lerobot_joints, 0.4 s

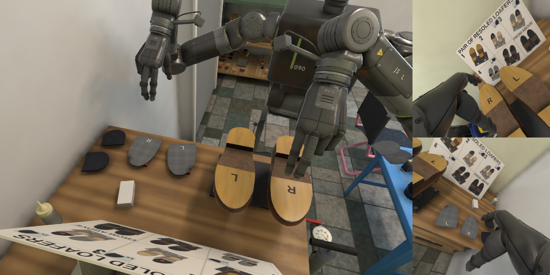R joints 29 59 23 124 68 -112 20, 381 -417 189, 0 0 -100, 100 0 0, 96, tips 15 -12 123, 23 106 124, 6 106 125, -10 40 69, -21 38 63. L joints 91 7 -56 91 45 -111 63, 530 -20 231, 0 0 -100, -100 0 0, 96, tips 15 12 123, 23 -106 124, 6 -106 125, -10 -40 66, -21 -39 60. Torso joints 224. Base. Camera 907 -87 578, -68 -23 -70, -36 93 4
{"right_j1.pos": 29.3, "right_j2.pos": 58.7, "right_j3.pos": 23.4, "right_j4.pos": 124.3, "right_j5.pos": 67.5, "right_j6.pos": -112.0, "right_j7.pos": 19.6, "right_grip.pos": 100, "right_thumb_x.pos": 15.1, "right_thumb_y.pos": -12.3, "right_thumb_z.pos": 123.0, "right_index_x.pos": 23.2, "right_index_y.pos": 105.5, "right_index_z.pos": 124.3, "right_middle_x.pos": 5.9, "right_middle_y.pos": 106.3, "right_middle_z.pos": 125.3, "right_ring_x.pos": -10.0, "right_ring_y.pos": 39.9, "right_ring_z.pos": 69.0, "right_little_x.pos": -21.2, "right_little_y.pos": 38.4, "right_little_z.pos": 63.4, "left_j1.pos": 91.2, "left_j2.pos": 6.8, "left_j3.pos": -56.3, "left_j4.pos": 91.4, "left_j5.pos": 45.4, "left_j6.pos": -111.3, "left_j7.pos": 62.8, "left_grip.pos": 100, "left_thumb_x.pos": 15.1, "left_thumb_y.pos": 12.3, "left_thumb_z.pos": 123.0, "left_index_x.pos": 23.2, "left_index_y.pos": -105.5, "left_index_z.pos": 124.3, "left_middle_x.pos": 5.9, "left_middle_y.pos": -106.2, "left_middle_z.pos": 125.3, "left_ring_x.pos": -9.7, "left_ring_y.pos": -39.6, "left_ring_z.pos": 66.4, "left_little_x.pos": -21.4, "left_little_y.pos": -38.7, "left_little_z.pos": 60.3, "t1.pos": 224.5, "forward.pos": 0.0, "left.pos": 0.0, "turn_left.pos": 0.0}

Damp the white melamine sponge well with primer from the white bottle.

{"right_j1.pos": 30.7, "right_j2.pos": 57.6, "right_j3.pos": 19.5, "right_j4.pos": 120.7, "right_j5.pos": 62.9, "right_j6.pos": -108.0, "right_j7.pos": 27.3, "right_grip.pos": 100, "right_thumb_x.pos": 14.9, "right_thumb_y.pos": -12.0, "right_thumb_z.pos": 123.1, "right_index_x.pos": 23.1, "right_index_y.pos": 105.6, "right_index_z.pos": 124.2, "right_middle_x.pos": 5.9, "right_middle_y.pos": 106.3, "right_middle_z.pos": 125.3, "right_ring_x.pos": -9.9, "right_ring_y.pos": 39.7, "right_ring_z.pos": 66.0, "right_little_x.pos": -21.3, "right_little_y.pos": 38.6, "right_little_z.pos": 60.8, "left_j1.pos": 91.1, "left_j2.pos": 6.9, "left_j3.pos": -56.3, "left_j4.pos": 91.4, "left_j5.pos": 45.4, "left_j6.pos": -111.2, "left_j7.pos": 62.8, "left_grip.pos": 100, "left_thumb_x.pos": 15.0, "left_thumb_y.pos": 11.9, "left_thumb_z.pos": 123.1, "left_index_x.pos": 23.1, "left_index_y.pos": -105.7, "left_index_z.pos": 124.2, "left_middle_x.pos": 6.0, "left_middle_y.pos": -106.2, "left_middle_z.pos": 125.3, "left_ring_x.pos": -9.7, "left_ring_y.pos": -39.7, "left_ring_z.pos": 66.4, "left_little_x.pos": -21.2, "left_little_y.pos": -38.6, "left_little_z.pos": 60.8, "t1.pos": 225.0, "forward.pos": -0.1, "left.pos": -0.3, "turn_left.pos": 0.0}
